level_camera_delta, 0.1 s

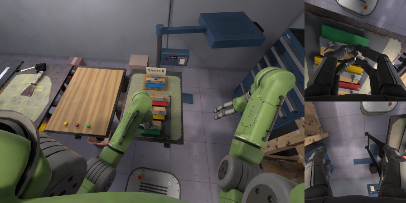R 374 575 275, 0 100 0, -99 0 17, 126, tips 18 -74 147, 18 74 147, -18 74 147, -18 -74 147. L -43 728 298, 0 100 0, -99 0 -17, 0, tips 19 9 145, 18 -6 146, -18 -6 146, -18 4 146. Base. Camera 779, 0 85 53, 100 0 0

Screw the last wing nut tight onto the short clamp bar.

R500500500 L501502500500561501500t500494498i503510496m500509495r500490495 B500500500
